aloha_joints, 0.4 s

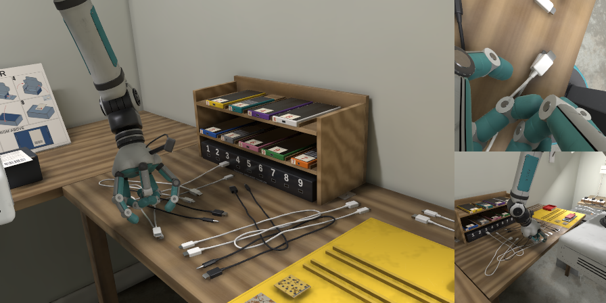R joints -25 34 127 139 -45 81, 409 34 32, -5 -53 -85, -94 30 -14, 44, tips 0 -40 141, -21 7 90, 21 29 146, 13 1 116, 11 -10 115. Torso joints 677. Base. Camera 159 -779 459, 45 82 -34, 86 -50 -7
[-0.432, 0.587, 2.221, 2.424, -0.778, 1.413, 0.28, 0.000, -0.040, 0.141, -0.021, 0.007, 0.090, 0.021, 0.029, 0.146, 0.013, 0.001, 0.116, 0.011, -0.010, 0.115, 0.677, 0.000, 0.000, 0.000]

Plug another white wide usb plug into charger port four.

[-0.431, 0.587, 2.221, 2.423, -0.777, 1.412, 0.14, 0.000, -0.019, 0.142, -0.020, 0.006, 0.093, 0.012, 0.016, 0.147, 0.010, -0.014, 0.099, 0.017, 0.004, 0.099, 0.677, 0.000, 0.000, 0.000]
